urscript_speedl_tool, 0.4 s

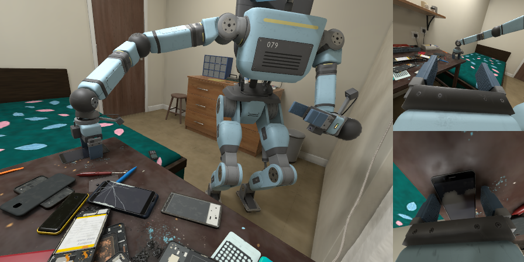R -338 339 551, 0 100 0, 70 0 -71, 86. L 347 127 535, -97 -26 -3, -3 0 100, 81. Camera 351, 4 39 92, 99 -10 0

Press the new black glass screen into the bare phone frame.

speedl(in_tool([0.000, 0.000, -0.005, 0.00, -0.01, 0.00]), a=5) # right
rq_move(156) # right
speedl(in_tool([0.000, 0.000, 0.000, 0.00, 0.00, 0.00]), a=5) # left
rq_move(36) # left
